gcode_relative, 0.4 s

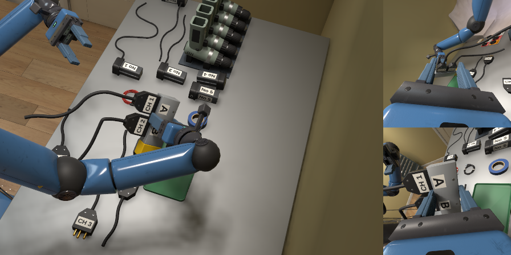R 604 -220 190, 6 88 -47, 79 -33 -52, 56. L 483 14 307, -1 -100 -1, -66 1 -76, 50. Camera 146 -894 1273, 38 46 -80, 83 -55 8

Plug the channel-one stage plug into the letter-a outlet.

T1 G91 G1 X12.0 Y-59.8 Z-8.3 A-15.5 B0.3 C-2.6 S45.8
T2 G91 G1 X0.1 Y-0.1 Z-0.6
